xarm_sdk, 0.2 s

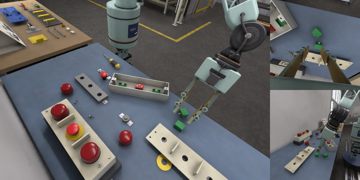R 925 -477 90, -5 -43 -90, 99 5 -8, 58. Base. Camera 968 -883 569, -43 52 -74, 71 70 8
arm.set_servo_cartesian([924.8, -477.4, 89.6, -174.6, 25.1, 95.3])
arm.set_gripper_position(280)
base.move(0.0, 0.0, 0.0)

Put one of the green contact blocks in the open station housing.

arm.set_servo_cartesian([937.6, -479.6, 66.6, -180.1, 28.3, 91.9])
base.move(0.0, 0.1, 0.0)
